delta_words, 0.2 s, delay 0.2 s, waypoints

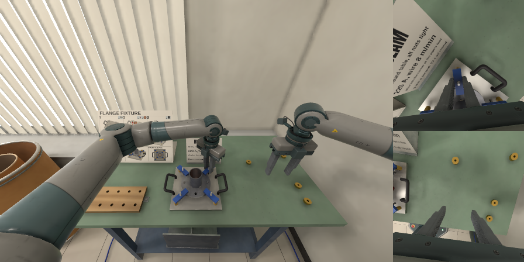R 337 454 344, 0 100 0, 100 0 0, 70. L 62 543 430, 0 100 0, 71 0 -70, 22. Base. Head 0 35. Camera 748, 0 58 81, 100 0 0

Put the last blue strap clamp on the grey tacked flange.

R right 0 tipaway 0 L left 1 down 9 near 1 tipaway 0 close 22 B500500500
